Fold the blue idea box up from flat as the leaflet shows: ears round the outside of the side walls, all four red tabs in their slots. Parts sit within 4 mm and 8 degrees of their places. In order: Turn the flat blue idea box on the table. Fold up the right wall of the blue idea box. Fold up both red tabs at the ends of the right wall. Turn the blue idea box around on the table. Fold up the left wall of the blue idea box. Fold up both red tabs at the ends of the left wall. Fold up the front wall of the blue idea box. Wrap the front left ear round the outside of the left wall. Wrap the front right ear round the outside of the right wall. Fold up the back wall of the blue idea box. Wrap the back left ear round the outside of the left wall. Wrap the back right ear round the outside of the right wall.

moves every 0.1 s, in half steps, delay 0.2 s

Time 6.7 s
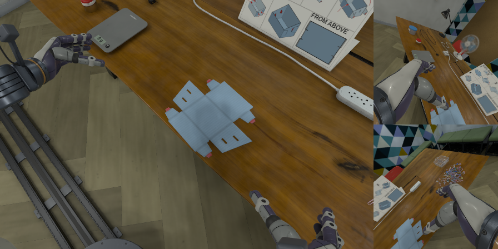C561 R533608271504556583594525478096t515488623i521606624m504606625r487607622l472604602e521614166 L432613368581544539549487414096t515512623i521394624m504394625r487393622l472396602e341635347

hold
Lt507496501i500497499m500499500
Lt537474501i501491496m500491499r500496499
Lt558443487i503475486m500478495r499487495l497496497
Lt550418467i505470479m500461483r497472485l494491493
Lt510412453i505472478m500465479r496470480l490484486
Lt485439464i503484485r496479484l491484485
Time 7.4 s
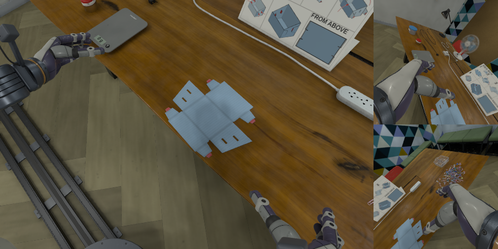C561 R533608271504556583594525478096t515488623i521606624m504606625r487607622l472604602e521614166 L432613368581544539549487414089t553488623i522385620m504383624r487388620l471395602e341635347

Li501495495m501491491l494492492
Lt488491496i498503503m500498499r499498498
Lt496507506i493527521m500520515r500511509l499501501
Lt492521512i491559528m499575520r502550521l502523512
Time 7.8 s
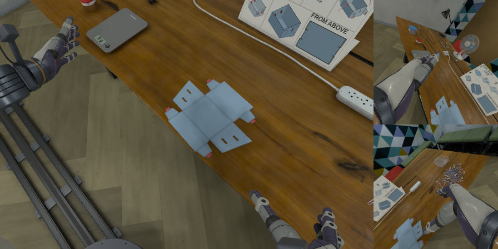C561 R533608271504556583594525478096t515488623i521606624m504606625r487607622l472604602e521614166 L432613368581544539549487414033t563401577i527358599m504348603r483358600l462381590e341635347

Lt482535511i493579519m501602485r506590499l511562506
Lt470543500i497561506m503580454r507585459l515575477
Lt472537493m502534454r505549450l511551457
Li500511498r502512468l507517464
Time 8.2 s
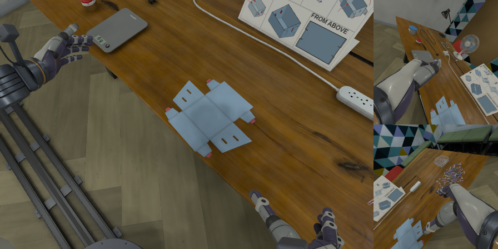C561 R533608271504556583594525478096t515488623i521606624m504606625r487607622l472604602e521614166 L432613368581544539549487414000t550418588i517415629m504422621r485411620l466410604e341635347

Lt493508496m500501494l503501485
Lt496503498i501506498r500500495l501500495
Rt507504501i500503499m500501500
Rt537527501i501509496m500509499r500504499
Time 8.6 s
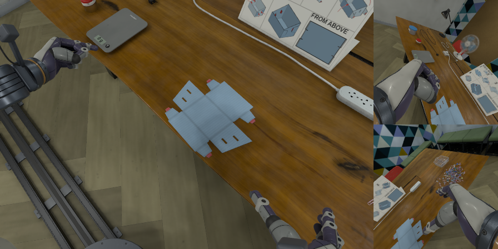C561 R533608271504556583594525478096t515488623i521606624m504606625r487607622l472604602e521614166 L432613368581544539549487414000t523454581i516447626m506456575r490460570l477461562e341635347

Rt558557487i503525486m500522495r499513495l497504497 Li500501500r500500499
Rt550582467i505530479m500539482r497528485l494509493
Rt510587453i505528478m500535479r496531480l490516486 Li500501500
Rt485561464i503516485r496521484l491516485
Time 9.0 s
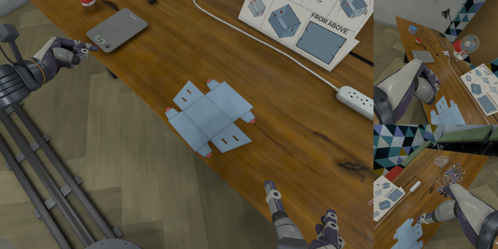C561 R533608271504556583594525478089t553512624i522615620m504617624r487612620l471605602e521614166 L432613368581544539549487414000t521456581i517451625m506457574r490460567l478461560e341635347

Ri501505495l494508492
Rt488509495i498497503m501500500
Rt495494506i493473521m500478515r500489509l499499501
Rt492479512i491441528m500425517r503447521l502477512
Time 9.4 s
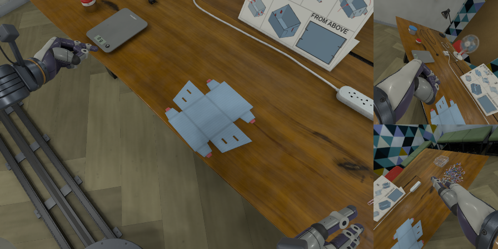C561 R533608271504556583594525478031t562600576i527641600m504651604r483642600l461619590e521614166 L432613368581544539549487414000t521456581i517452625m506457574r490460566l478461560e341635347

Rt484465511i493421519m501400482r506409498l511438506
Rt471457500i497439506m502422455r507415458l515425477
Rt473464494m502467456r505453450l511449457
Rt481479493i500490498m501494480r502489469l507483464
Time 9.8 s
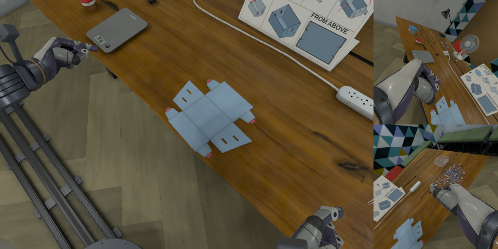C561 R533608271504556583594525478000t550582588i517585629m504576619r486586620l466590605e521614166 L432613368581544539549487414000t521456581i517452625m506457574r490460566l478461560e341635347

Rt491490496m500499494l503499485
Rt497497498i500497499m500500498r500500495l501500495
Rt498497499i500497499
Ri501495499 L504504500500504504500
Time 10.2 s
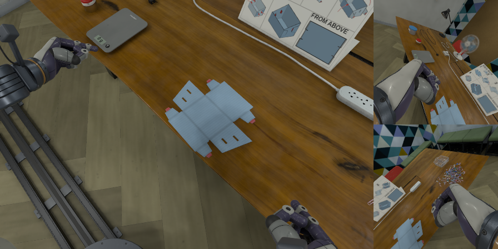C561 R533608271504556583594525478000t523547582i516554626m506543575r490540570l477539562e521614166 L432613368581544539549487414000t521456581i517452625m506457574r490460566l478461560e341635347

L510510498500508508500
L516516496500514514500
L522522494500520518500e500500500
L526528490500526522500e500506498
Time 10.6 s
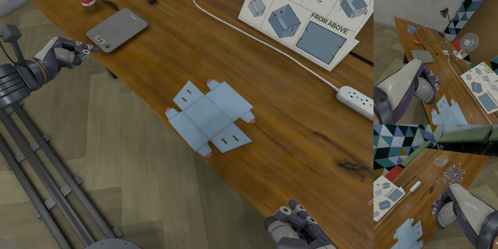C561 R532608271504556583594525478000t521544581i517548625m506544574r490540566l478539560e521614166 L433614367581546537547488412000t521456581i517452625m506457574r490460566l478461560e341635347

L530536488500534526500e500506496
L534540484500538528500e498502498
L536544482500544530500e498500498
L536544476502550530500e498502498
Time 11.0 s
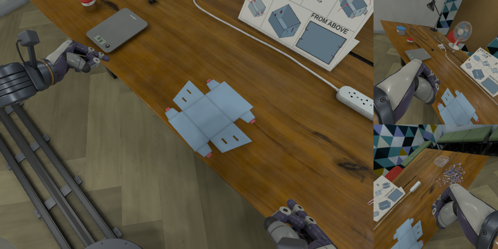C561 R533608271504556583594525478000t521544580i518546624m506544574r490540566l478539560e521614166 L438620365578558522531495405000t521456581i517452625m506457574r490460566l478461560e341636347

L536546474504554528500e498502498
L534546470504556526500e498502498
L532546468506560522500e498502498
L532544468508564518500e496502498
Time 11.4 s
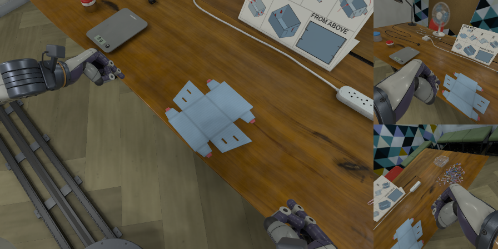C561 R533608271504556583594525478000t521544580i518546624m506544574r490540566l478539560e521614166 L445630359567575497496500400000t521456581i517452625m506457574r490460566l478461560e341636346

L530538468510564512500e498502498
L528534470510562506500e498502498
L526530472512560500500e498502498
L524524478514558494500e496502496
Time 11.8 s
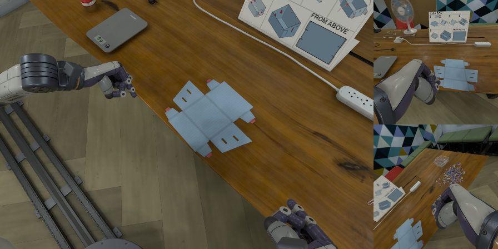C561 R533608271504556583594525478000t521544580i518546624m506544574r490540566l478539560e521614166 L452640351549584476453502412000t521456581i517452625m506457574r490460566l478461560e340637346

L522518482516554488500
L522514490516548482500
L522510496518542478500
L522506504520536476500e498502500
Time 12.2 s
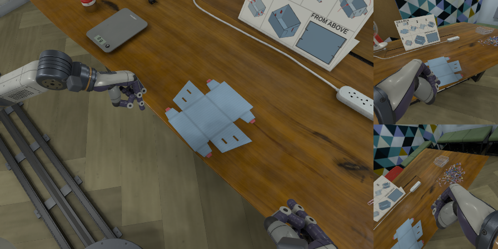C561 R533608271504556583594525478000t521544580i518546624m506544574r490540566l478539560e521614166 L456645345539585465421512440000t521456581i517452625m506457574r490460566l478461560e340637345

L520504512522528474500e496498500
L520502518522522474500e494502498
L518502522522516474500e498502498
L516502528522510474500e498504498
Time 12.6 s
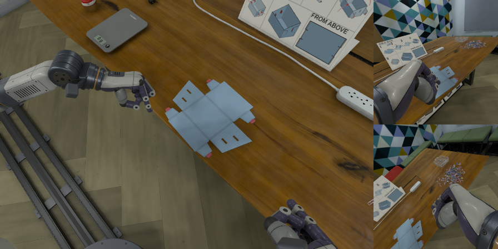C561 R533608271504556583594525478000t521544580i518546624m506544574r490540566l478539560e521614166 L461647346544583466412533466000t521456581i517452625m506457574r490460566l478461560e340638345

L514500532520506476500e498504498
L512502534520502480500e498502498
L510502534520498482500e498502498
L506504532518496484500e498502498
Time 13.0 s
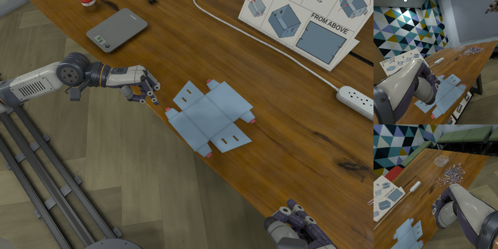C561 R533608271504556583594525478000t521544580i518546624m506544574r490540566l478539560e521615166 L466647353558578476418555482000t521456581i517452625m506457574r490460566l478461560e340638345

L504504528514496488500e498502498
L504504526512496490500e500502498
L502502520510496492500e500502498
L502502514506496496500
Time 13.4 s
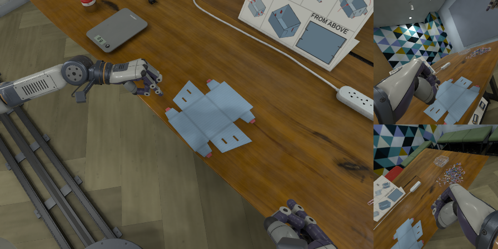C561 R533608271504556583594525478000t521544580i518546624m506544574r490540566l478539560e521615166 L467647359566574485425564487000t521456581i517452625m506457574r490460566l478461560e339639344

L500500508504498498500
L500500504
hold
L500500500
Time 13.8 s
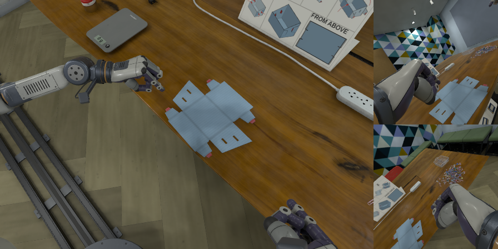C561 R533608271504556583594525478000t521544580i518546624m506544574r490540566l478539560e521614166 L468647362569572491427568488000t521456581i517452625m506457574r490460566l478461560e339639344

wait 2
R498500502
R496504506500498504500
R492508510500494508500
R488510514502490510500
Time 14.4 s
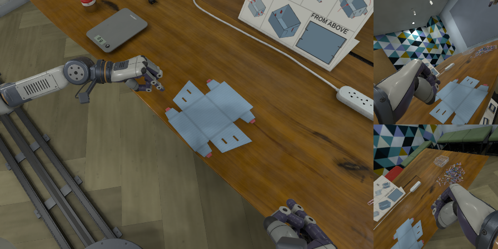C561 R532608271504556583594526478000t521544580i518546624m506544574r490540566l478539560e521614166 L468647363569572491428568489000t521456581i517452625m506457574r490460566l478461560e339639344

R482512520502488514500
R476514526502486520500e504502508
R470516530504484524500e502502512
R466514532506482526500e502506508
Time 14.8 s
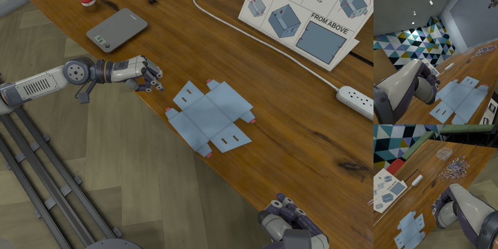C561 R529610275492555583593535486000t521544580i518546624m506544574r490540566l478539560e521616167 L468647363569572491427568489000t521456581i517452625m506457574r490460566l478461560e339639344

R460514534506478530500e502508514
R456510538508476534500e502510518
R450504542512476538500e502512520
R448498540514476542500e500514520
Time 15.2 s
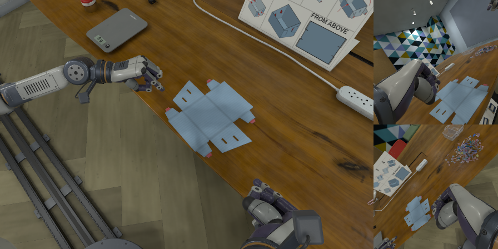C561 R520613282470548583585553500000t521544580i518546624m506544574r490540566l478539560e522617170 L468647363569572491427568489000t521456581i517452625m506457574r490460566l478461560e339640344

R446488540516476548500e502512520
R448476540518478552500e502512522
R452466542520478554500e502514526
R458458540522480558500e500514526
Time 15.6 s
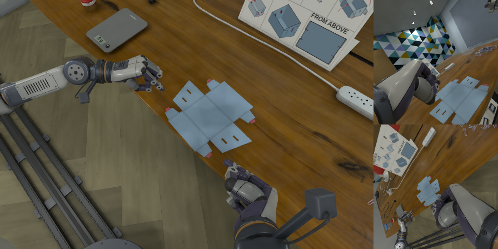C561 R508611291444524579561576521000t521544580i518546624m506544574r490540566l478539560e522619174 L468647363569572491427568489000t521456581i517452625m506457574r490460566l478461560e339639344

R468448540524484562500e500516528
R482438538526488566500e498520530
R498432538526492570500e498518530
R516430540524498572500e498516530
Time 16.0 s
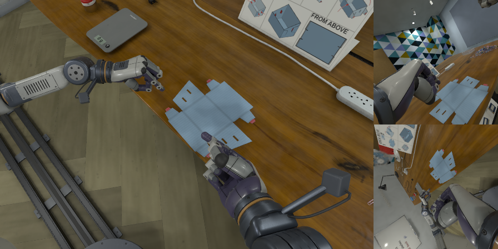C561 R500599300432483572521589541000t521544580i518546624m506544574r490540566l478539560e523622180 L468647363569572491427568489000t521456581i517452625m506457574r490460566l478461560e339639344

R536430540524502574500e496518532
R554438540522506576500e494522534
R568450544518508580500e494520536
R582464548512510582500e494518540
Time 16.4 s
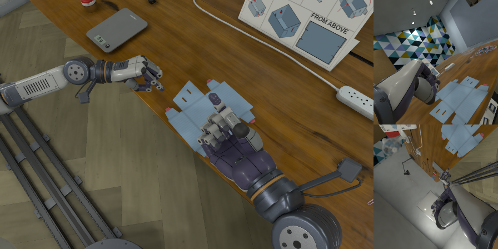C561 R507581309458435563470575558000t521544580i518546624m506544574r490540566l478539560e522627189 L468647363569572491427568489000t521456581i517452625m506457574r490460566l478461560e339639344

R592482550508514584500e492518540
R602502552504516584500e490520540
R606526554498516584500e490518540
R604550554492516584500e490516540
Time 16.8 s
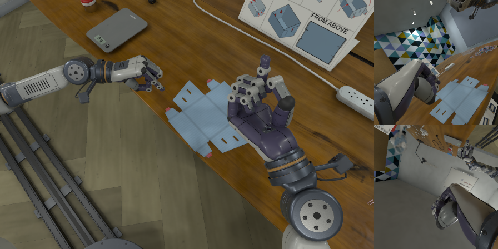C561 R525575318503419559441546567000t521544580i518546624m506544574r490540566l478539560e521629196 L468647363569572491427568489000t521456581i517452625m506457574r490460566l478461560e339639344

R602562554490516586500e488514542
R598566550490514588500e486514546
R588570548490510590500e484512548
R572580546490506588500
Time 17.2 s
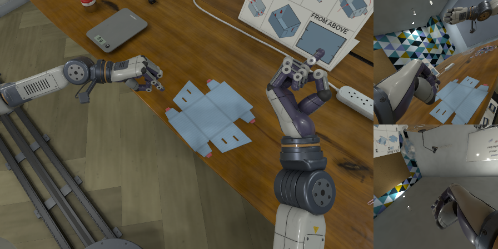C561 R550586329555440559432509573000t521544580i518546624m506544574r490540566l478539560e519632204 L468647363569572491427568489000t521456581i517452625m506457574r490460566l478461560e339639344

R554592546488502588500
R532598546486500586500e482508546
R512596546486498582500e480508546
R492596546488494580500e480508544
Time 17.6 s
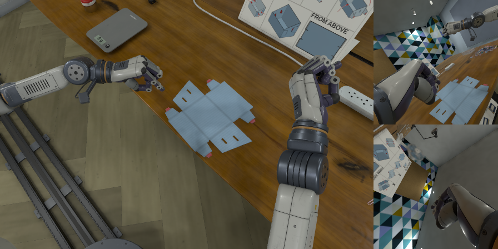C561 R566606338580490559441472576000t521544580i518546624m506544574r490540566l478539560e517634214 L468647363569572491427568489000t521456581i517452625m506457574r490460566l478461560e339639344

R482588540490492578500e480506542
R476580534490490574500e480506538
R470570530492490570500e480504536
R460560528494490566500e480504534
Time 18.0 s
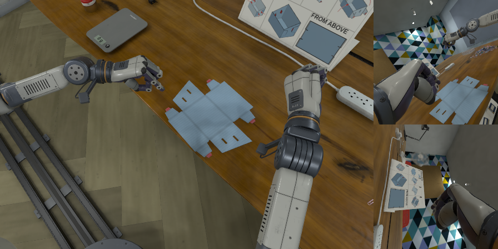C561 R563628348568540561461449577000t521544580i518546624m506544574r490540566l478539560e513635224 L468647363569572491427568489000t521456581i517452625m506457574r490460566l478461560e339639344

R452550526496488562500e480504532
R450542524498486558500
R450532522498486552500
R450524520500486546500
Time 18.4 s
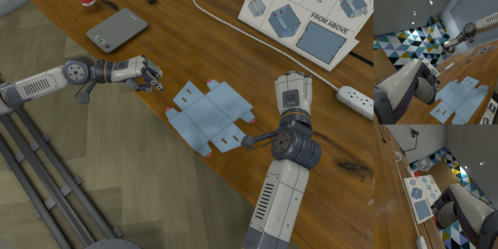C561 R553642354536568564482437576000t521544580i518546624m506544574r490540566l478539560e508636231 L468647363569572491427568489000t521456581i517452625m506457574r490460566l478461560e339639344

R452516516500486542500
R456512514502488536500e490500516
R464506512502490530500e494496512
R468504510502490526500
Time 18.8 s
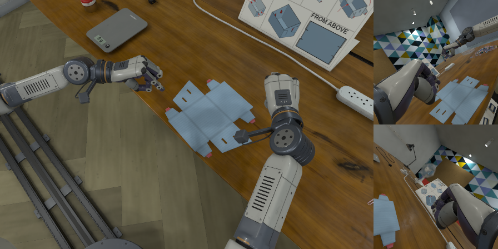C561 R542647358505574567496433575000t521544580i518546624m506544574r490540566l478539560e505637237 L468647363569572491427568489000t521456581i517452625m506457574r490460566l478461560e339639344

R474502508502492520500
R480502504500494516500
R488500502500496510500
hold
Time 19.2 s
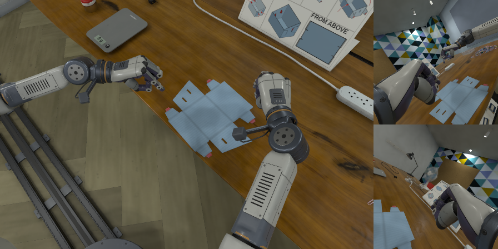C561 R535648360488573568503432573000t521544580i518546624m506544574r490540566l478539560e503637239 L468647363569572491427568489000t521456581i517452625m506457574r490460566l478461560e339639344

R498500500
hold
hold
hold
R502504500 L500504500
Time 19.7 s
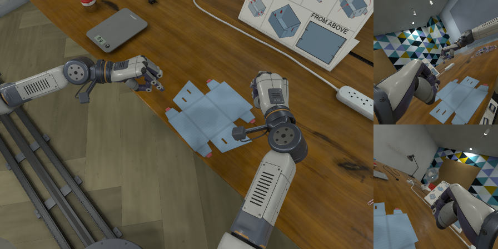C561 R533647360485572568505432573000t521544580i518546624m506544574r490540566l478539560e502637240 L468647363569572491427568489000t521456581i517452625m506457574r490460566l478461560e339639344

R502514500e502512500 L500514500e500510502
R500530502e502530498 L500530500e498526502
R500544502e500544498 L500544500e500542502
R500552500e498548500 L502552500e500550498
R500554500e496548500 L500554500e502552496
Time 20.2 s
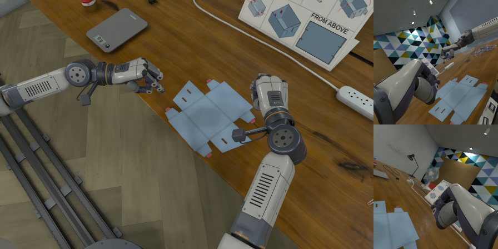C561 R533651360485572568505432573000t521544580i518546624m506544574r490540566l478539560e503640240 L468651363569572491427568489000t521456581i517452625m506457574r490460566l478461560e339642344

R500550500e498546500 L500550500e500548496
R500544500e500544500 L500544500e500544500
R500540500e500544500 L500540500e500542500
R500542500e500544500 L500542500e500542500
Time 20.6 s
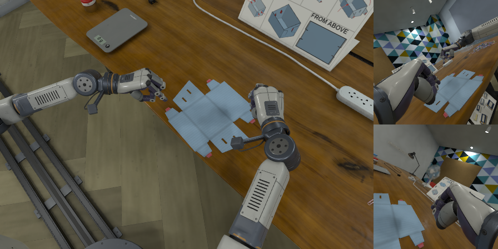C561 R533662360485572568505432573000t521544580i518546624m506544574r490540566l478539560e502650240 L468662363569572491428568489000t521456581i517452625m506457574r490460566l478461560e339653344

R500544500e500544500 L500544500e500542500
R500540500e502542498 L500540500e500540502
R500530500e504538498 L500530500e498534504
Re504522498 L500514500e498518504
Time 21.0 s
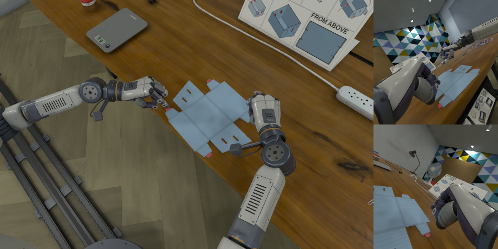C561 R533672360485572568505432573000t521544580i518546624m506544574r490540566l478539560e502661240 L468672363569572491427568489000t521456581i517452625m506457574r490460566l478461560e339664344

Le500504502
hold
hold
hold
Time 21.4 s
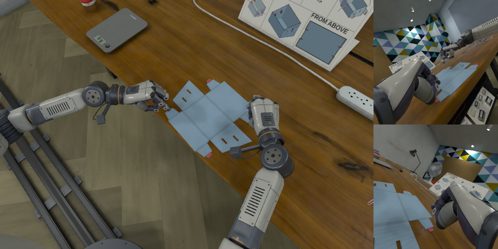C561 R533675360485572568505432573000t521544580i518546624m506544574r490540566l478539560e503664240 L468675363569572491428568489000t521456581i517452625m506457574r490460566l478461560e339666344

R502530500500500502500 L502528500
R504552498 L504550498
R504554498 L504552498
R502538500 L502538500
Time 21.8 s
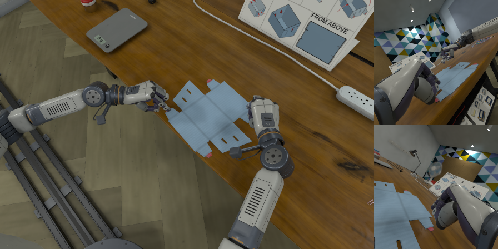C561 R534677360485572568505432573000t521544580i518546624m506544574r490540566l478539560e502664240 L468677363569572491428568489000t521456581i517452625m506457574r490460566l478461560e340667344

R500530500 L500530500
R500524498 L500524500
R502520488500502500500 L502518504
R506518478i499501500 L508516510
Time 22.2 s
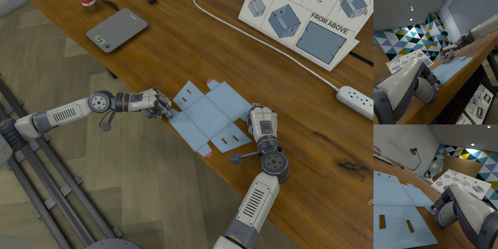C561 R534685360484572568505432573000t521544581i518547624m506544574r490540566l478539560e499666242 L469685362569572491428568489000t521456581i517452625m506457574r490460566l478461560e341673340

R508516468498504500500 L512514516
R508514460i500497499 L516514520i500503499
R506514448498504500500 L520514524
R504514438498506502500i501496499 L526514526i500504499
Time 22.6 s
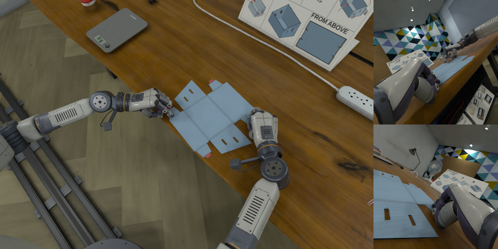C561 R535686356486571569506431572000t521544581i516552626m506544574r490540566l478539560e500670237 L469686364570571491428569489000t521456581i517450625m506457574r490460566l478461560e343675340

R500514426498506502500i501495498e520534406 L534514530
R494514418498506500500i501493498 L544514532i500504499
R486512412498508500500i501492497 L556514532
R476514410498508502500i501491497 L566514530i501505498
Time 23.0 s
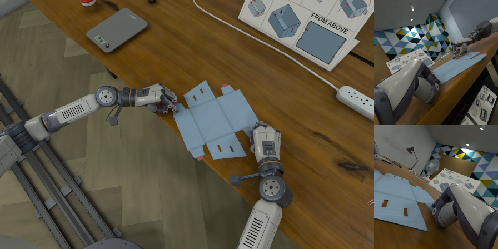C561 R535686343489571569509431572000t521544581i517553626m506544574r490540566l478539560e503678221 L474686368570571491428569489000t521456581i517451625m506457574r490460566l478461560e349676340

R468514412i501491497 L572516526500502502500i500503499
R460514418i501492497 L578516520500506502500
R458512430 L580518512500508504500e590488502
R458512442i502490497 L580518504500506504500i499500500e586484500
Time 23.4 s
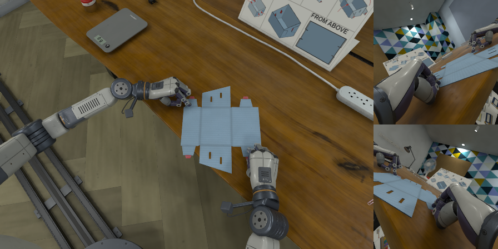C561 R531686325493571570513431571000t521544581i516554626m506544574r490540566l478539560e505682199 L487685374570571490428569489000t521456580i518455624m506457574r490460566l478461560e364677341

R460512456i502489496 L572518498502506502500e576488494
R462512466i502488496 L564518494500506502500i500499500e570490490
R468512476i502488496 L552518494500504502500e556490490
R472514482 L544518492500502502500
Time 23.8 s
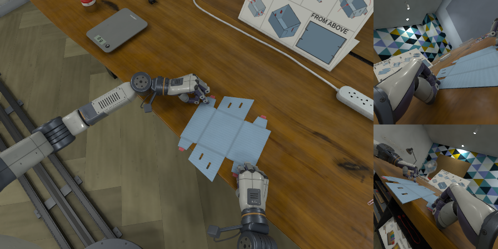C561 R522686312493571570513431571000t521544581i517552626m506544574r490540566l478539560e503683184 L502685375569571486428569493000t521456580i517454624m506457574r490460566l478461560e382674341

R478514488i502487495 L538518492500502502500
R482514492i502487495 L532518494
R490510496 L520512496i499498501
R494506498i502487495 L510508498
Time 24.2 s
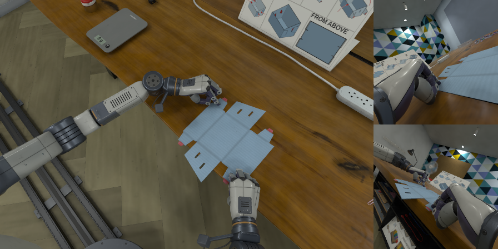C561 R516686308493571570513431571000t521544581i517549625m506544574r490540566l478539560e501684179 L510685373569571484428569495000t521456580i518455624m506457574r490460566l478461560e392671340

L504508502
R498508500 Li499497501
R498508500
Li499497501
